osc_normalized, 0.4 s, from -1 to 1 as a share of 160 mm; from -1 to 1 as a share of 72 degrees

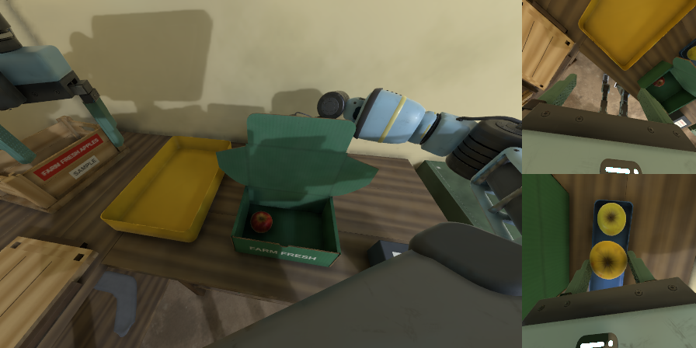R 568 -297 104, 8 33 -94, 98 -22 0, 63. L 501 172 342, 0 0 -100, 0 -100 0, 110. Base. Head -20 46. Camera 193 -28 504, 65 -24 -72, -34 -94 0

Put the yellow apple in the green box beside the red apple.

[-0.026, 0.064, 0.391, 0.021, 0.005, -0.100, -0.08, 0.000, 0.000, 0.000, 0.000, 0.000, 0.000, -1.00, 0.000, 0.000, 0.000, 0.000, 0.000]
